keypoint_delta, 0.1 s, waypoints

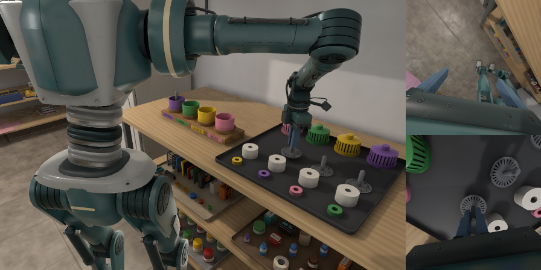R 292 438 796, 0 100 0, 12 0 -99, 11. L -510 245 976, 0 100 0, 99 0 -17, 110. Base. Camera 502, -1 45 89, 100 2 0

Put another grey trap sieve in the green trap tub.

R488459511502500489500500510 L499500500 B500500500
